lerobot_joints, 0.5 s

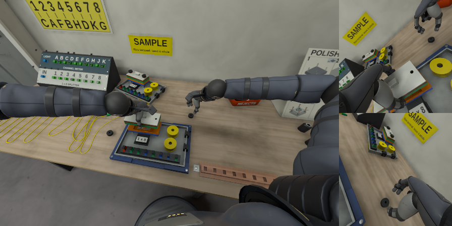R joints 103 63 -117 117 54 -52 65, 533 -261 868, 0 0 -100, 100 8 0, 43, tips 15 18 124, 24 76 125, 6 76 125, -10 41 66, -21 39 60. L joints 106 25 -114 114 57 -55 77, 505 8 892, 1 1 -100, -90 43 0, 65, tips 16 -6 125, 23 -86 125, 6 -86 126, -10 -43 56, -22 -42 51. Torso joints 623. Base. Head -15 48. Camera 126 -21 1333, 65 -17 -74, -26 -97 0
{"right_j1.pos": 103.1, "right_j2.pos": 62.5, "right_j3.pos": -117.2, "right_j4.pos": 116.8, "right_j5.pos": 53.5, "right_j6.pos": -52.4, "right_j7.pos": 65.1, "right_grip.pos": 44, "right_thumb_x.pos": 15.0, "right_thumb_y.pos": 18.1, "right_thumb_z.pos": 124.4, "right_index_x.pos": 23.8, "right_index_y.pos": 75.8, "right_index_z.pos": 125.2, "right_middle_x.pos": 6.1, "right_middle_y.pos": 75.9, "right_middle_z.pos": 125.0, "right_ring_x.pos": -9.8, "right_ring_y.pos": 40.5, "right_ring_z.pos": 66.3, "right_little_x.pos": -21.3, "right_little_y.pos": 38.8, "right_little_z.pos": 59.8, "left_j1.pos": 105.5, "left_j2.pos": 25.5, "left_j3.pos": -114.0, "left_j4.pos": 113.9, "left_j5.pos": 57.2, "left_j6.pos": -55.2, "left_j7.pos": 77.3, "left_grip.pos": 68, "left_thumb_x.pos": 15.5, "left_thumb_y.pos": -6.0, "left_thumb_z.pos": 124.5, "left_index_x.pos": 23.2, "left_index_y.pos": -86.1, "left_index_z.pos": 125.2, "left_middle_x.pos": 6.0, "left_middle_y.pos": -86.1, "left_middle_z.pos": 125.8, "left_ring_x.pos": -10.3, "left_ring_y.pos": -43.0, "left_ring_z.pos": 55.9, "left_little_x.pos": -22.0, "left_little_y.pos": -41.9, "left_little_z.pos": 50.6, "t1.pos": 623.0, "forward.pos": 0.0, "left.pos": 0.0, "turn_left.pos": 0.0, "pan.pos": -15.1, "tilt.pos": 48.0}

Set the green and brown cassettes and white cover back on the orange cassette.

{"right_j1.pos": 101.1, "right_j2.pos": 62.2, "right_j3.pos": -117.4, "right_j4.pos": 116.3, "right_j5.pos": 51.2, "right_j6.pos": -51.4, "right_j7.pos": 66.5, "right_grip.pos": 44, "right_thumb_x.pos": 15.2, "right_thumb_y.pos": 18.2, "right_thumb_z.pos": 123.8, "right_index_x.pos": 23.3, "right_index_y.pos": 75.8, "right_index_z.pos": 125.2, "right_middle_x.pos": 6.0, "right_middle_y.pos": 75.9, "right_middle_z.pos": 125.0, "right_ring_x.pos": -9.8, "right_ring_y.pos": 40.5, "right_ring_z.pos": 66.4, "right_little_x.pos": -21.1, "right_little_y.pos": 38.8, "right_little_z.pos": 59.9, "left_j1.pos": 105.5, "left_j2.pos": 25.6, "left_j3.pos": -113.9, "left_j4.pos": 114.6, "left_j5.pos": 56.9, "left_j6.pos": -55.7, "left_j7.pos": 77.9, "left_grip.pos": 52, "left_thumb_x.pos": 16.8, "left_thumb_y.pos": -23.1, "left_thumb_z.pos": 123.5, "left_index_x.pos": 23.5, "left_index_y.pos": -77.9, "left_index_z.pos": 125.5, "left_middle_x.pos": 5.4, "left_middle_y.pos": -77.3, "left_middle_z.pos": 124.7, "left_ring_x.pos": -10.7, "left_ring_y.pos": -42.5, "left_ring_z.pos": 55.6, "left_little_x.pos": -21.6, "left_little_y.pos": -41.9, "left_little_z.pos": 50.5, "t1.pos": 623.1, "forward.pos": 0.1, "left.pos": 0.0, "turn_left.pos": 0.0, "pan.pos": -15.0, "tilt.pos": 48.0}
